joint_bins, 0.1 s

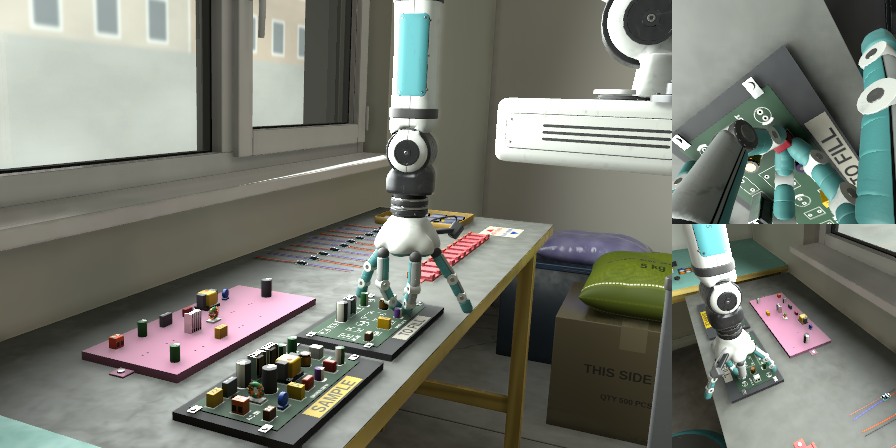R joints -21 47 133 -2 0 -84, 362 118 14, 0 0 -100, -29 96 0, 6, tips 0 -11 146, 96 -31 142, 7 9 146, -6 10 146, -89 -29 145. Torso joints 762. Camera -272 999 348, 66 -73 -18, -74 -67 3

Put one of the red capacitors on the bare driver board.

128 128 128 128 128 128 0 128 126 130 128 128 128 130 129 129 127 129 130 128 128 128 128
